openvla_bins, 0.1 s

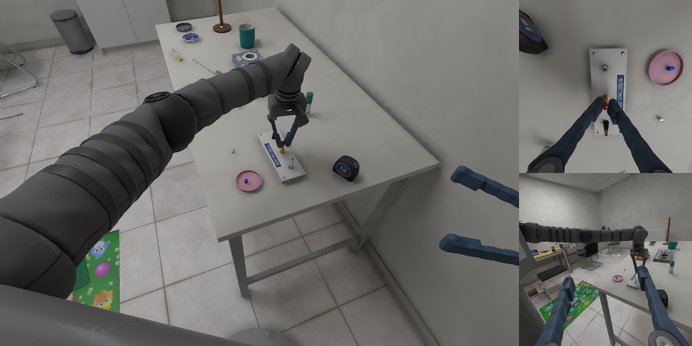R 304 51 396, -86 -34 38, 51 -68 52, 124. L 75 -98 808, 0 63 78, -99 14 -11, 9. Camera 640, 0 -62 -79

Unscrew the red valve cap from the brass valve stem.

128 128 128 128 128 128 255 128 128 128 129 101 96 1
